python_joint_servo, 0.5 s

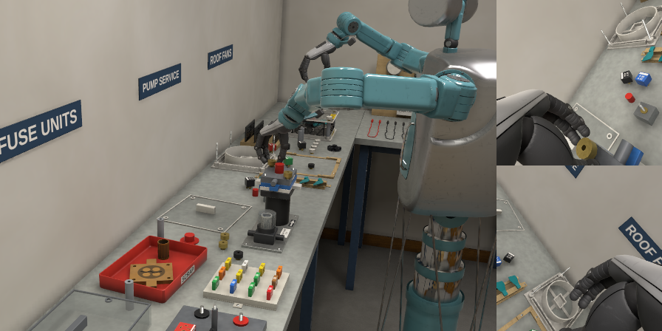R joints 81 73 -50 114 81 -81 24, 473 -339 345, 0 0 -100, 97 26 0, 36, tips 14 21 124, 24 72 125, 6 73 125. L joints 106 40 -112 111 58 -51 64, 515 120 180, -1 0 -100, -92 38 1, 29, tips 16 -25 124, 24 -69 125, 6 -69 125. Torso joints 329. Base. Camera 190 1695 699, 23 -92 -32, -97 -26 4
right.servo_j([1.420, 1.281, -0.871, 1.997, 1.420, -1.419, 0.413])
right.gripper.move(0.036)
right.move_thumb(0.014, 0.021, 0.124)
right.move_index(0.024, 0.072, 0.125)
right.move_middle(0.006, 0.073, 0.125)
left.servo_j([1.850, 0.690, -1.955, 1.935, 1.009, -0.894, 1.111])
left.gripper.move(0.029)
left.move_thumb(0.016, -0.025, 0.124)
left.move_index(0.024, -0.069, 0.125)
left.move_middle(0.006, -0.069, 0.125)
torso.move(0.329)
base.move(0.000, 0.000, 0.000)

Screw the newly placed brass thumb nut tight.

right.servo_j([1.412, 1.283, -0.875, 1.998, 1.415, -1.410, 0.414])
right.move_thumb(0.015, 0.021, 0.124)
right.move_index(0.024, 0.073, 0.125)
left.servo_j([1.760, 0.367, -1.849, 1.765, 1.046, -1.646, 2.126])
left.move_thumb(0.015, -0.025, 0.124)
torso.move(0.332)
